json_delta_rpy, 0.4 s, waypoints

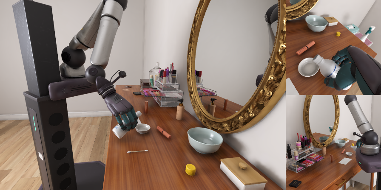R 45 -403 67, 32 -9 -94, -22 -97 2, 39, tips 16 14 124, 21 68 126, 4 68 126, -13 69 121, -28 63 110. Camera -354 -749 328, 78 56 -26, 59 -81 2

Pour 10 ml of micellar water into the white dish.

{"arm": {"position": {"x": 0.5, "y": 0.4, "z": 1.3}, "rotation": {"roll": 0.0, "pitch": -0.5, "yaw": 0.1}, "grip": 0.26, "thumb": {"thumb_x": 0.8, "thumb_y": 27.1, "thumb_z": -5.1}, "index": {"index_x": -0.5, "index_y": -14.2, "index_z": -4.1}, "middle": {"middle_x": 0.3, "middle_y": -9.6, "middle_z": -3.1}, "ring": {"ring_x": 0.2, "ring_y": -2.2, "ring_z": -0.6}, "little": {"little_x": 0.5, "little_y": -1.0, "little_z": -0.2}}}
